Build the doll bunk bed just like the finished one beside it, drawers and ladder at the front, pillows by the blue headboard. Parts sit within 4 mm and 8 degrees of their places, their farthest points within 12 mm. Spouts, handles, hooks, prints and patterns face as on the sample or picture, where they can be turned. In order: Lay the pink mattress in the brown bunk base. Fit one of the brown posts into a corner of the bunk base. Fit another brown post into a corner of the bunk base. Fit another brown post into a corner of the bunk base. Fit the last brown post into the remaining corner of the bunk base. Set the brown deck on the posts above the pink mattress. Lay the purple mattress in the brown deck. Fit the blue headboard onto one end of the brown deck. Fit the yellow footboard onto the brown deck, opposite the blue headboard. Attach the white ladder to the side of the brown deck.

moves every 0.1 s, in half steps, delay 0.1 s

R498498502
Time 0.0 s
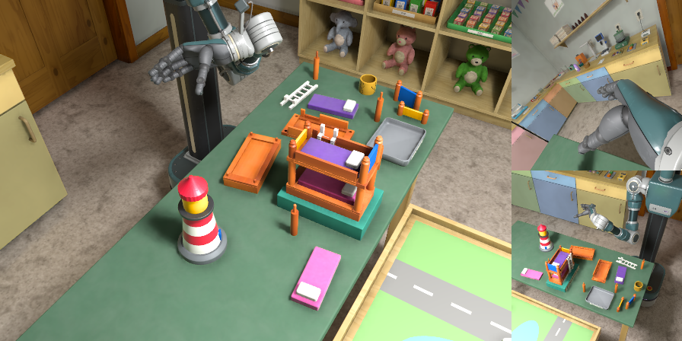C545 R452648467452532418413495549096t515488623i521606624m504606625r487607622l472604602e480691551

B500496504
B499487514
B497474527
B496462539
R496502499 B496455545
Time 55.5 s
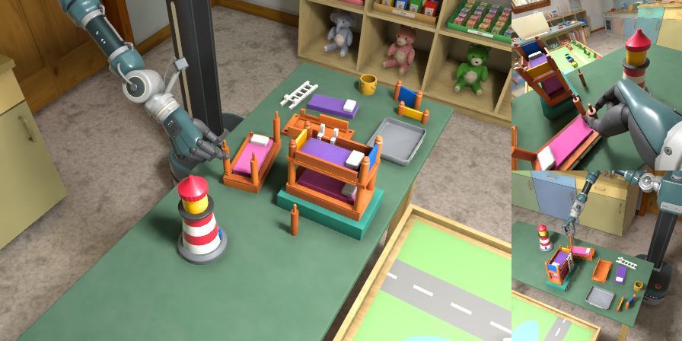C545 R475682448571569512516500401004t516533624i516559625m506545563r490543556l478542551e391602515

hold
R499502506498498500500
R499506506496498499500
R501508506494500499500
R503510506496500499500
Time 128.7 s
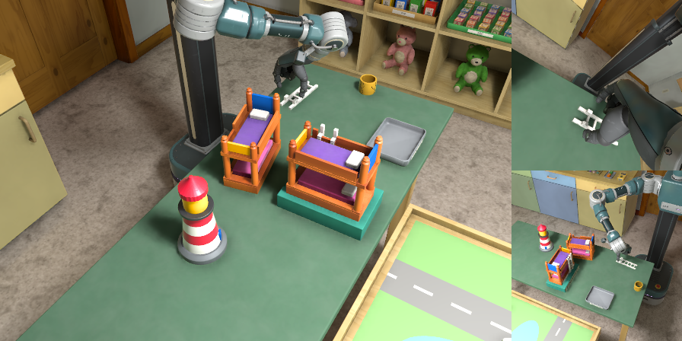C545 R516696525500600500421500562039t515510624i515584625m507544574r490540567l478539559e464622495

hold
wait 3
R498498500
hold
hold
hold
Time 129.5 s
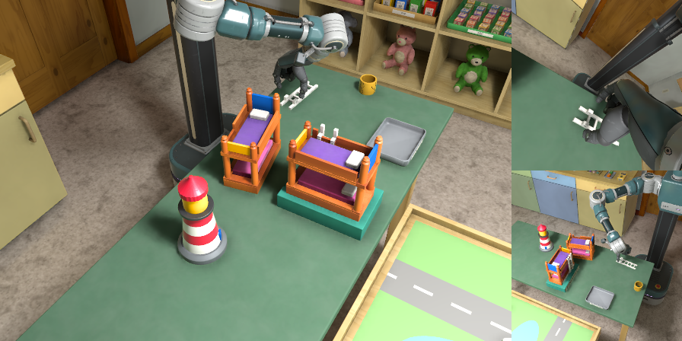C545 R516697524500600501422500562039t515510624i515584625m507544574r490540567l478539559e464623495

R500512502t500506500i500495500
R501526504498500500500
R501532504i500495500
R500528502t500504500i500495500
R498522502i500495500
R498516502t500503500i500495500
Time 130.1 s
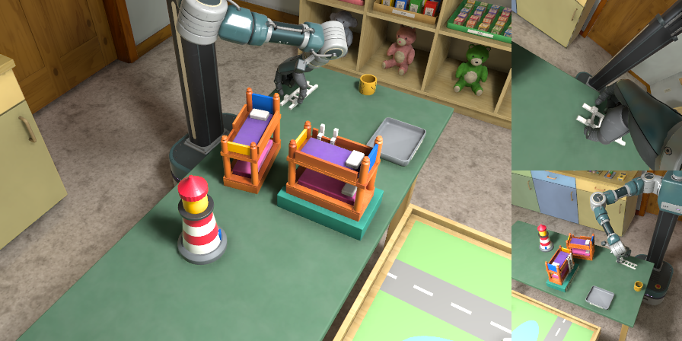C545 R517702525500600500422500562030t515516624i515578625m507544574r490540567l478539559e466626496

Rt500504500i500495500
Rt500504500i500495500
Rt500504500i500495500
Rt500504500i500494500
Rt500502499i500498499m500500499r500500499
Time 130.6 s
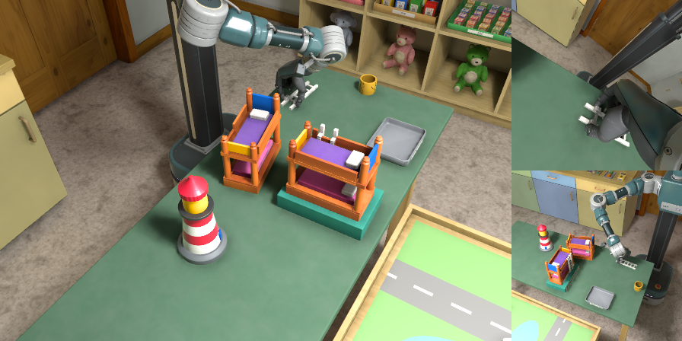C545 R517705525500600500422500562022t515520625i515570626m507544574r490540567l478539559e466627496

R500500502m500500498r500500498l500500499
Rl501500498
Rt500502500m500500498r500500498
R498496502
R498480502502500500500
R498462502504500497500e489480494
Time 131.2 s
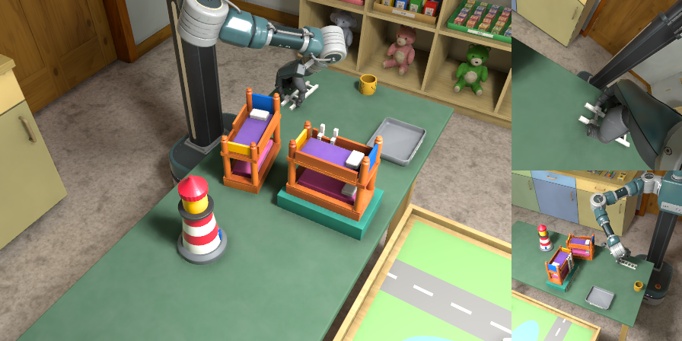C545 R517705525500600500422500562022t515520624i515571625m507544572r490540564l479539558e466627496

R498442498507502495500e476468490
R493426495511504490500
R488412492518508485500
R482408489525512480500
R477408484526514475500
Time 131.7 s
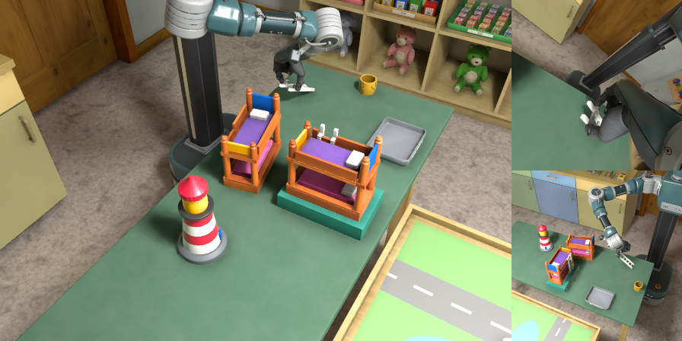C545 R516689524508599508424500565022t515520624i515571625m507544571r490540564l479539558e457620494

R470414479526516475500
R463424474524518476500
R456436469521520478500e404482510
R456448469517518481500
R463458472515516483500
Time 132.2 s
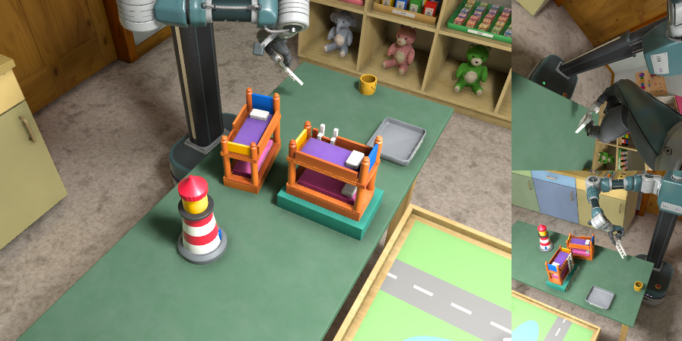C545 R508667518532591527435501576022t515520624i515571625m507544571r490540564l479539558e432615494

R470468479512512486500
R477476486509510490500
R489486494505506495500
hold
hold
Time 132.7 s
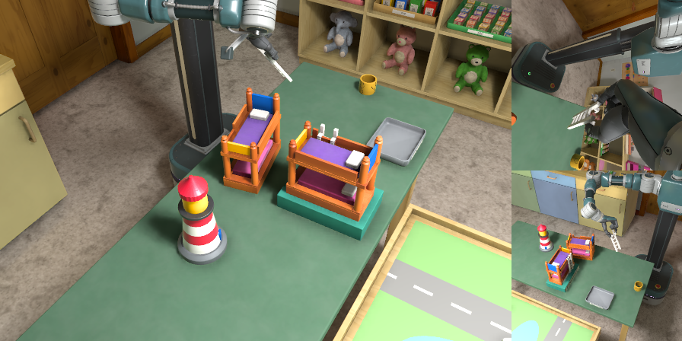C545 R501659512545584531443500582022t515520624i515571625m507544571r490540564l479539558e419614498

hold
hold
hold
R481498493500504500500
R459498483500508500500
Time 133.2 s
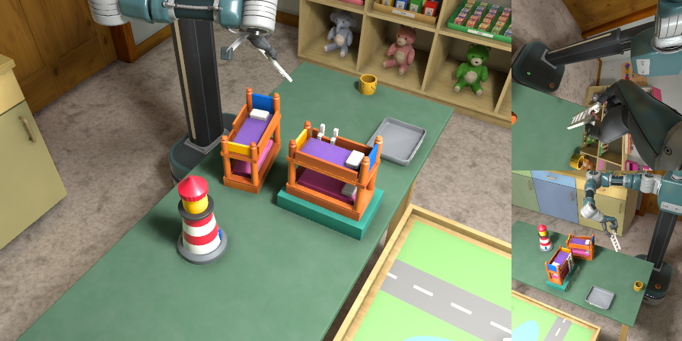C545 R501659512545584531443500582022t515520624i515571625m507544571r490540564l479539558e420614497

R439500474498512498500
R428500467498514498500
R419500463498516500500
R418500459500520500500
R422500456500524500500
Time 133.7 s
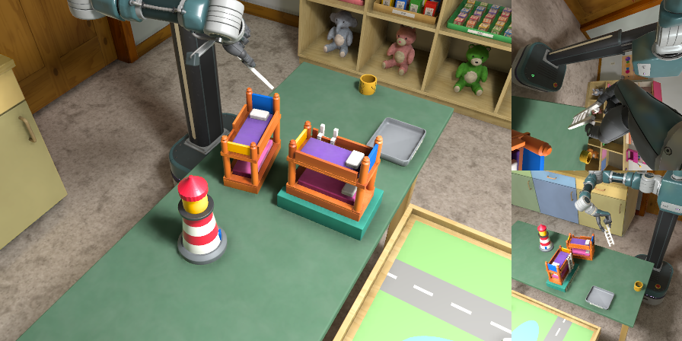C545 R486659504549584525453501588022t515520624i515571625m507544571r490540564l479539558e404612504

R427500453498526500500
R439500451498532500500
R449500450500536500500e464500528
R455500451500538500500e469502523
R459498450500538500500e473502523
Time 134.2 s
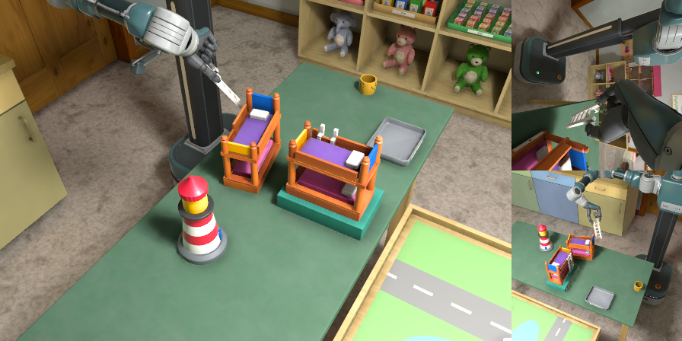C545 R468660491554583512478501597022t515520624i515571625m507544571r490540564l479539558e391611514

R467498451500538500500e481500517
R474500452500538502500
R477498449498538500500
R480498451498536500500
R488498453500534500500
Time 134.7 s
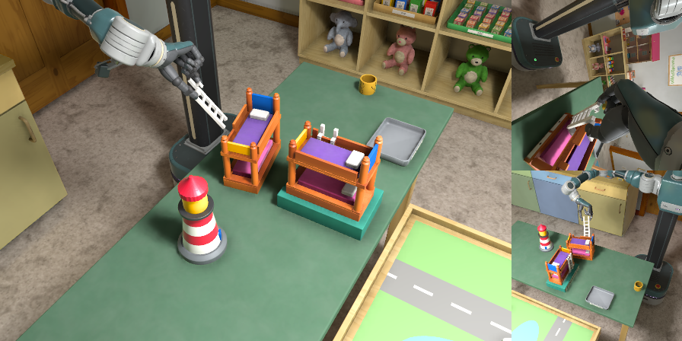C545 R460660476554584493512501599022t515520624i515571625m507544571r490540564l479539558e386611519

R501496459500528500500
R525490469500518500500
R545482478
R556476483
R560474482
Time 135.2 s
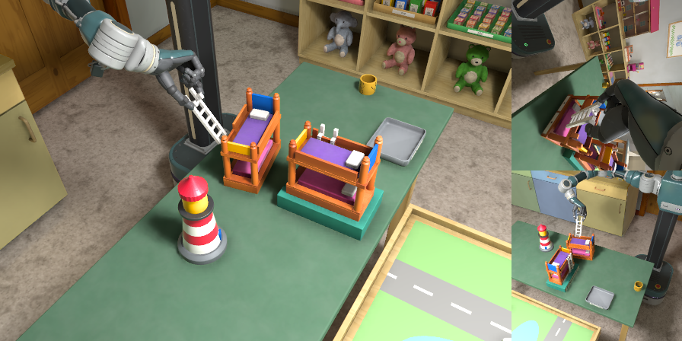C545 R462658465552584482532500595022t515520624i515571625m507544571r490540564l479539558e388611516

R562478482
R563484479
R559492480
R552498483
R541502489498500498500
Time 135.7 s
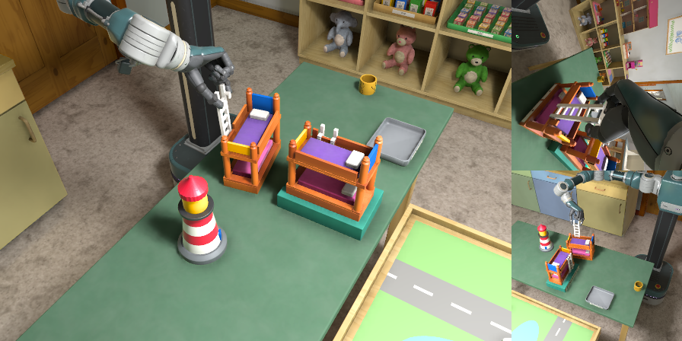C545 R478653459551584482532500595022t515520624i515571625m507544571r490540564l479539558e400612507

R527504493
R504508501500500500500
R481510509501500504500
R464516516501500506500
R457522519503500506500
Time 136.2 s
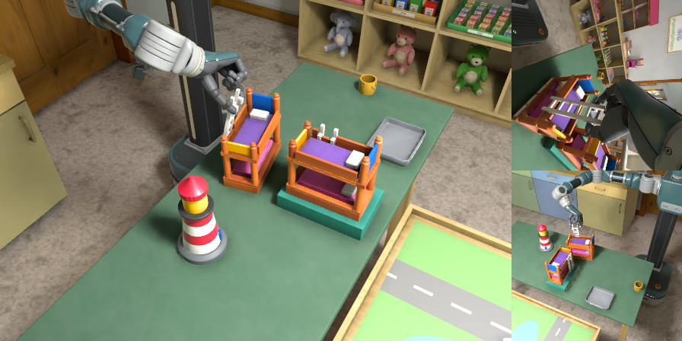C545 R483655457551584482532501595022t515520624i515571625m507544571r490540564l479539558e404612505

R457534519504500510500
R462544516504500512500
R479554510504500513500
R495556505504500513500
R504550501504500513500
